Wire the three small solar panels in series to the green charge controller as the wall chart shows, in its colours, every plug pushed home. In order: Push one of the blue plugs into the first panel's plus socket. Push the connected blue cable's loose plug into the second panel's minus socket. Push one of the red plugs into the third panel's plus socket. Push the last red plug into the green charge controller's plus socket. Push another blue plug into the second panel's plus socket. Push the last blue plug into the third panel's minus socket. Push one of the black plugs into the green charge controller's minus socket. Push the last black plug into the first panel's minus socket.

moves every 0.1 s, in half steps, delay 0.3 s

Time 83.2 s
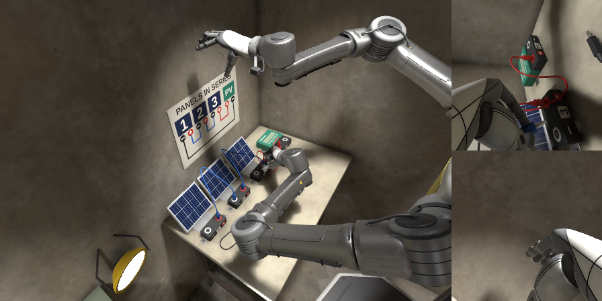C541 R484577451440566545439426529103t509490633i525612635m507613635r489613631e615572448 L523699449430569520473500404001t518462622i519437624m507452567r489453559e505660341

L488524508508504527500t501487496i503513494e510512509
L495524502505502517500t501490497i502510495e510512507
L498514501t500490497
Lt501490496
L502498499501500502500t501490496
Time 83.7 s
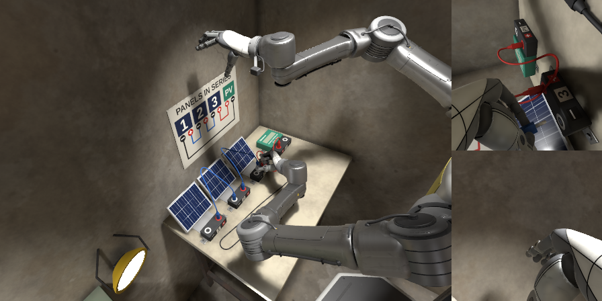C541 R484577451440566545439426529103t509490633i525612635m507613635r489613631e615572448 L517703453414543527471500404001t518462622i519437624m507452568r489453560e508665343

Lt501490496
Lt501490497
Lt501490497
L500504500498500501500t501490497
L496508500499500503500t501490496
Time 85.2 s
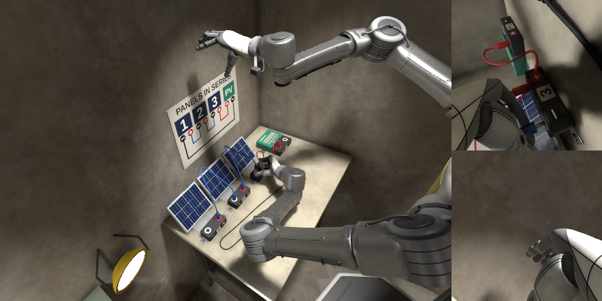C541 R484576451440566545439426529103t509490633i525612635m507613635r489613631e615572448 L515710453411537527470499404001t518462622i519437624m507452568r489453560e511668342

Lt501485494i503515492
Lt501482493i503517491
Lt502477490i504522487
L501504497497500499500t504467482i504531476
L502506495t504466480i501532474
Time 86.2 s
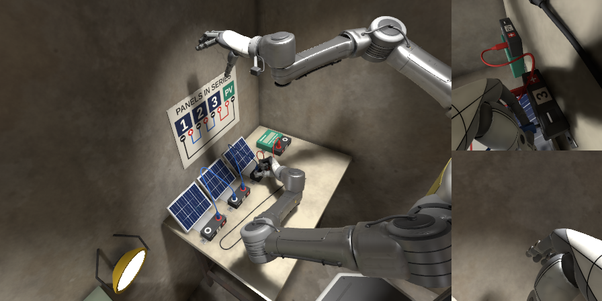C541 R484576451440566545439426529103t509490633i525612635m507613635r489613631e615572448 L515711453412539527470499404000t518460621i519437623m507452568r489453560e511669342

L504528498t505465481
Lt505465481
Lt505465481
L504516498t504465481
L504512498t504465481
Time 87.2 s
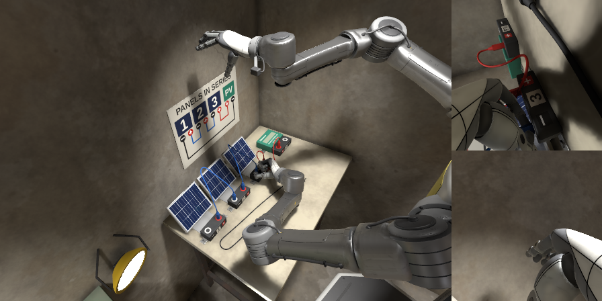C541 R484576451440566545439426529103t509490633i525612635m507613635r489613631e615572448 L515714454412539527470500404000t518460621i519437623m507452568r489453560e512670342

L505504498t501490497i502510496e501496506
L505498498t500501500i500501500
L504498498i500500499
L507496497t500500499i500500499
L530484489t500500499i500500499
L555468482500500500500t500502499i500498499
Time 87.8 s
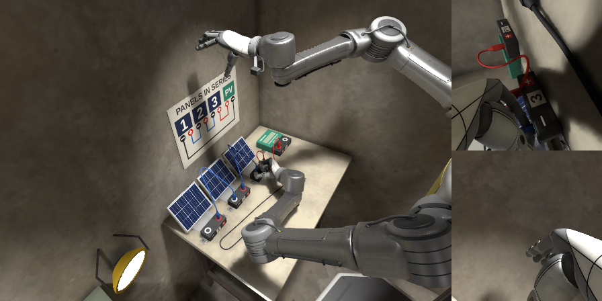C541 R484577451440566545439426529103t509490633i525612635m507613635r489613631e615572448 L515714454412540527470499405002t518463622i519436624m507452568r489453560e511669342

L565448473497500488500t499506501i499493500m500501504r500501503
L561432471494500476500t499506501m500501506r500503507e487480501
L553424468491498469500t499505501m500500506r500503507e478470501
L548422466489498465500m500500507r500502506e479468503
L545422467488500464500m500500506r500501504
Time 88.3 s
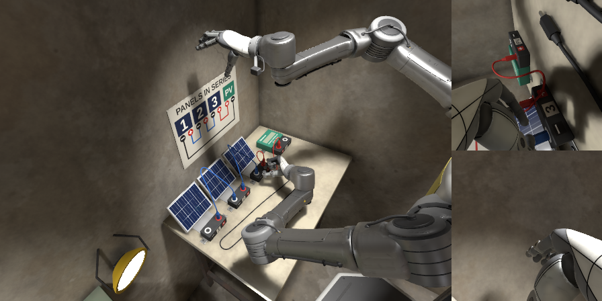C541 R484576451440566545439426529103t509490633i525612635m507613635r489613631e615572448 L526706449415545527470500405008t517466621i518431623m507452570r489454562e511670342

L541424469489500465500
L536436473492498471500r500500502
L527452482493498479500m500500501
L516474491497500488500
hold
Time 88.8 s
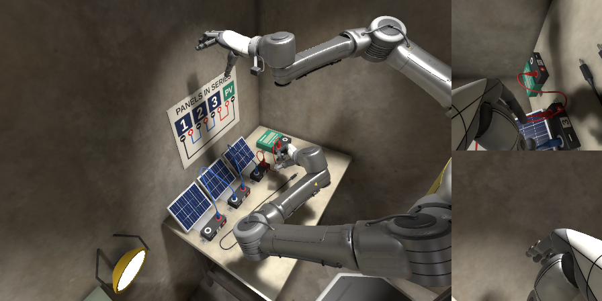C541 R484576451440566545439426529103t509490633i525612635m507613635r489613631e615572448 L538688440433571521470500405013t516470622i518429623m507453579r489457570e506662342

L502498499499500498500
hold
hold
hold
hold
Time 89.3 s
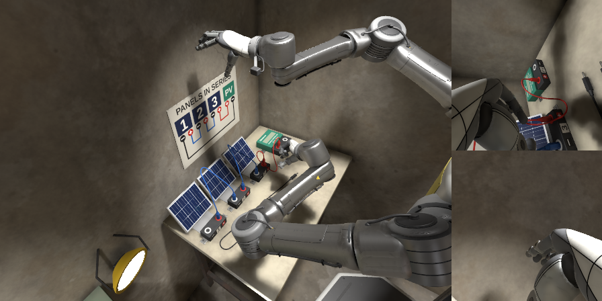C541 R484576451440566545439426529103t509490633i525612635m507613635r489613631e615572448 L540684438439577519470500405013t516470622i518428623m507453580r489457571e505660342

L502500499
hold
L501500497
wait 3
L506504499499492492500
L511512500495484485500
L513518501495478478500
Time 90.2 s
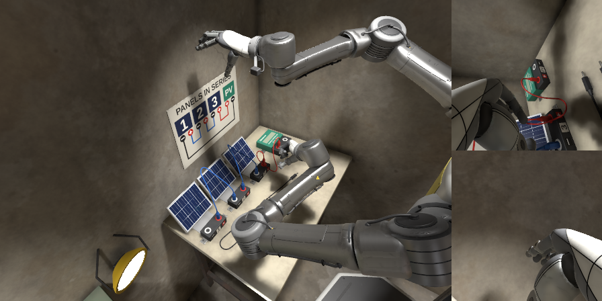C541 R484576451440566545439426529103t509490633i525612635m507613635r489613631e615572448 L540684438439577519470500405013t516470622i518428623m507453580r489457571e505660342

L515518500495476474500
L514520498496474471500e518522507
L516522497498474470500
L514522496499474472500
L514522496500476471500
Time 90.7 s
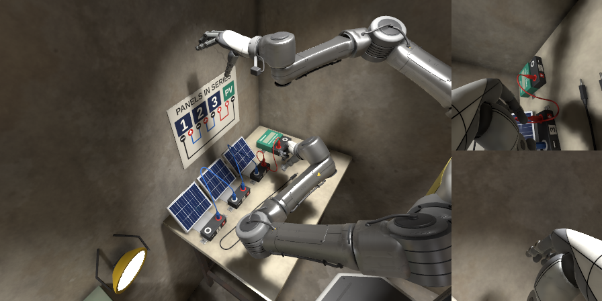C541 R484576451440566545439426529103t509490633i525612635m507613635r489613631e615572448 L543688438449586508484500401013t516470622i518428623m507453580r489457571e509665344

L514520496502476471500
L514522496503474472500
L514524496505474472500
L514524496506474473500
L513524494508476473500
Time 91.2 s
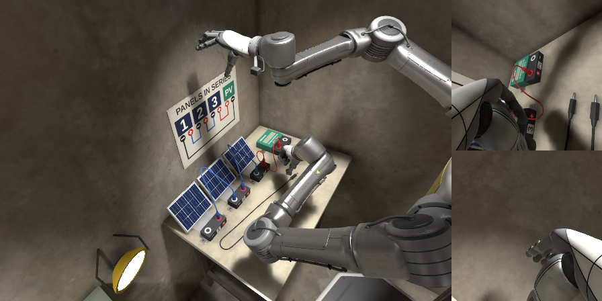C541 R484576451440566545439426529103t509490633i525612635m507613635r489613631e615572448 L547695437476597498510500400013t516470622i518428623m507453580r489457571e516675343

L513524494508476473500
L513524494510474474500
L515524494512474473500
L516524491513474475500
L514524492514474476500
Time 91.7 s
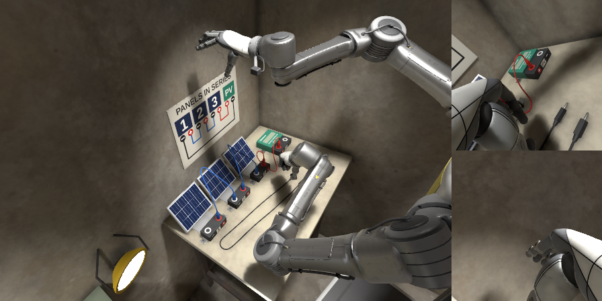C541 R484576451440566545439426529103t509490633i525612635m507613635r489613631e615572448 L551702436500600500530500405013t516470622i518428623m507453580r489457571e521683338

L514526492515474476500
L514526492515476476500e539540459
L516526491516476477500e542538457
L516524493517476479500e548536459
L516524493515480485500
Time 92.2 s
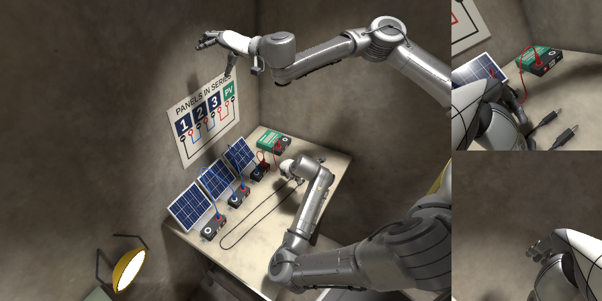C541 R484576451440566545439426529103t509490633i525612635m507613635r489613631e615572448 L555708435522596514552500415013t516470622i518428623m507453580r489457571e532695328

L515520494509488490500
L511512495505494496500
hold
hold
hold
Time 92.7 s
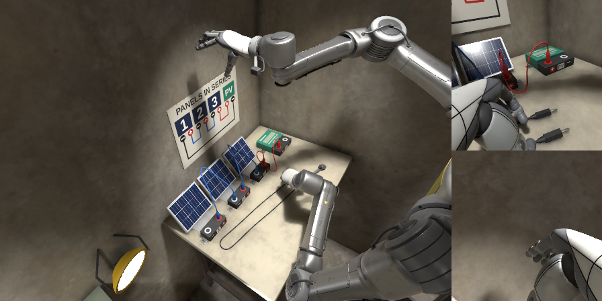C541 R484576451440566545439426529103t509490633i525612635m507613635r489613631e615572448 L559715433535589531567500426013t516470622i518428623m507453580r489457571e543704318

L516510517500502500500
L532524532
L537530534
L532530527
L518528516
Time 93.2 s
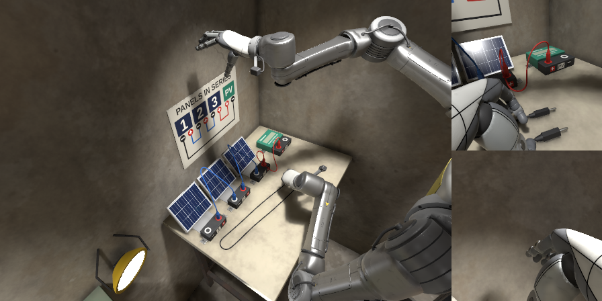C541 R484577451440566545439426529103t509490633i525612635m507613635r489613631e615572448 L561716434535588532567500426013t516470622i518428623m507453580r489457571e544704318

L509524505
L504514498
hold
hold
Lt500501501i500500501
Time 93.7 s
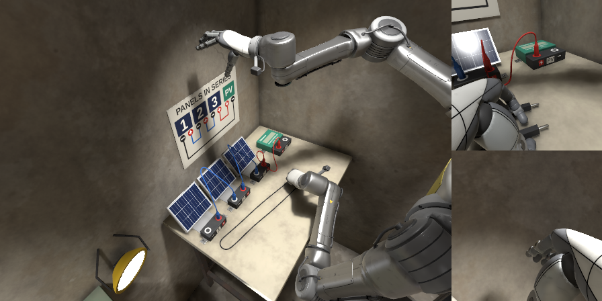C541 R484576451440566545439426529103t509490633i525612635m507613635r489613631e615572448 L567724440535588531567500426013t516470622i518429623m507453580r489457571e550706322

Lt500500501i500501501
Lt500496501i500504501
Li501505500
L502504499t501495500i501505500
Lt501495500i501505500
Li500505500
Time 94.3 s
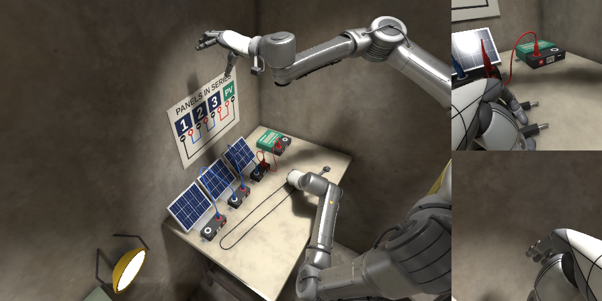C541 R484576451440566545439426529103t509490633i525612635m507613635r489613631e615572448 L567724440535588532567500426010t517468622i518431624m507453580r489457571e550706322

Lt500499500i500502500
Lt500493497i501507496m500500499r500500499
Lt502484494i503515492m500500496r500500497
Lt502477491i504521488
L501498497t502478492m500500497r500500497
L502488499t502479492m500500497r500500497
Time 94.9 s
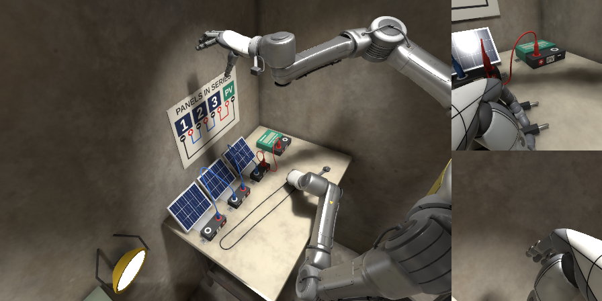C541 R484577451440566545439426529103t509490633i525612635m507613635r489613631e615572448 L567724440535588531567500426003t517464622i519436623m507453580r489457571e550706322

L500476500500502500500t502480491m500500497r500500497e483492512
L501466502496510506500t501482492i503517490m500500497r500499497
L502458505489516514500t501484493i502515492m500500497r500499497
L504452514484522518500t500489496i501510495m500500497r500499497
L503452521483526521500t500491497i501508497m500500497r500499497
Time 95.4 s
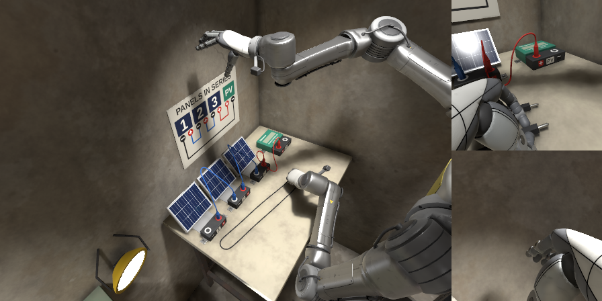C541 R484577451440566545439426529103t509490633i525612635m507613635r489613631e615572448 L567722440535588531567500425000t518461621i519438622m507453574r489457566e549705323

L501452526485528524500t500488495i502511495m500500497
L502454530485526524500t500491496i501509496m500499498r500499498
L505460535486526524500t500492497i501508497m500499498r500499499
L508466538489528525500t500492497r500499499
L510470542490528526500t500490496i502509496
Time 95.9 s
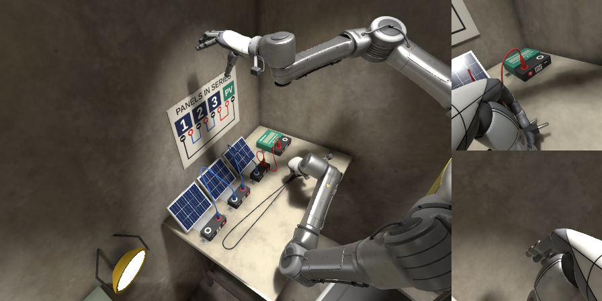C541 R484576451440566545439426529103t509490633i525612635m507613635r489613631e615572448 L566711444524596514550500414000t518461622i519438623m507453569r489455561e539696337

L513474544491528528500t500491497i501508496
L514480546492526527500t500489496i502510495m500500501e492444565
L517484547494526527500t501487494i503512493
L517486547496526526500t501484493i503514492
L518488547497528528500t501482492i503516491
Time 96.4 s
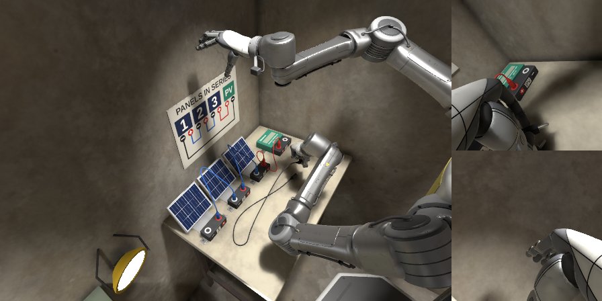C541 R484576451440566545439426529103t509490633i525612635m507613635r489613631e615572448 L568703455499600499525500403000t518461622i519438623m507452567r489454560e534679359

L518490545500528529500t501480491i502518489
L518490545500528529500t502479490i504519489
L515490544501526528500t502479490
L513490544503526527500t501479490
L511492545505528526500t502479490
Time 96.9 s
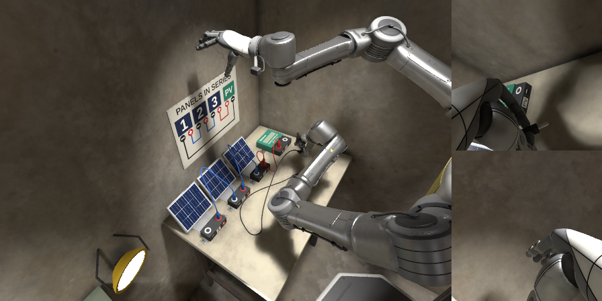C541 R484576451440566545439426529103t509490633i525612635m507613635r489613631e615572448 L570700467476597499503500400000t518461622i519438623m507452568r489454560e536670370

L509494544506528528500t502479490
L503498542508528527500t502479490
L499500542510526526500t502479490
L493500543510526526500t502479490
L490502542511528526500t502479490
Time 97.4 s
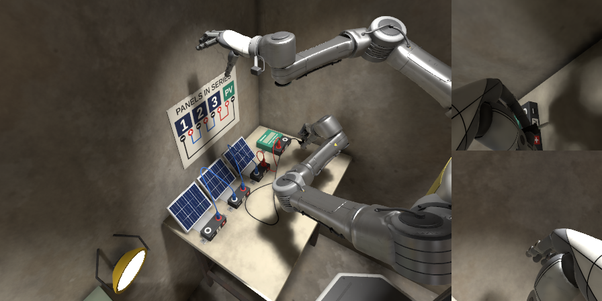C541 R484576451440566545439426529103t509490633i525612635m507613635r489613631e615572448 L573698480453588510478499402000t518461622i519438623m507451568r489454560e540660379

L487504539513528525500t502479490
L481508537513528525500t502479490e494488501
L479508536515528524500t502479490
L477508537517528523500t502479490
L476510535516528521500t502479490
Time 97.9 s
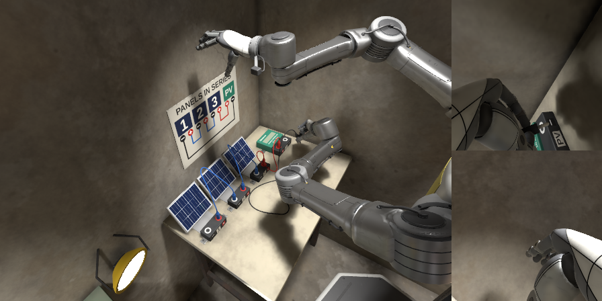C541 R484576451440566545439426529103t509490633i525612635m507613635r489613631e615572448 L570699494437570533453500412000t518461622i519438623m507452568r489454560e541655382

L474510536518528521500t502479490
L474510536520528520500t502479490
L475512533519526518500t502479490
L480520524515520513500t502479490
L487524515510512507500t502479490
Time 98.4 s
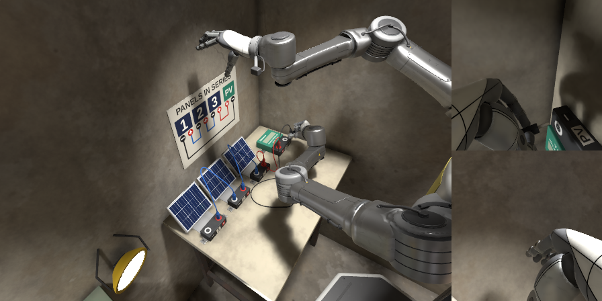C541 R484576451440566545439426529103t509490633i525612635m507613635r489613631e615572448 L564700505436550558433499426000t518461622i519438623m507451568r489454560e541657381

L493516505503506503500t502479490
L499504498t501484493i503514492m500500499
Lt500489496i501509496r500499499
L501498497502500499500t500492497i499507497
Lt500491497
